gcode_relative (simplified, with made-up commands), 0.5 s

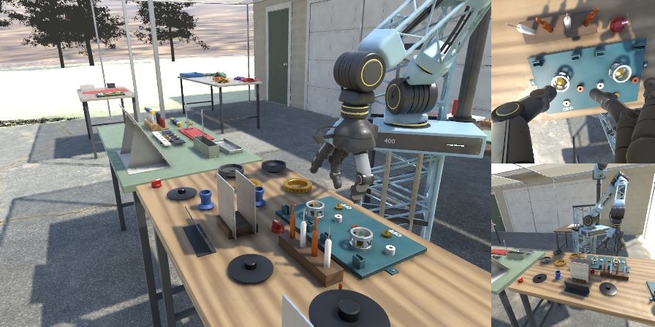R 640 -166 1028, -3 -2 -100, -80 -60 4, 56, tips 0 -40 175, 30 116 164, 0 38 178, -30 117 163. Base. Camera 1430 -121 1362, -88 -34 -33, -36 93 -3

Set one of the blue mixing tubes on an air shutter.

G91 G1 X-23.7 Y-128.7 Z29.6 A0.0 B0.0 C0.0 S55.1
M100 (index) 0.0 2.8 -1.7
M100 (ring) 0.0 1.2 -1.6
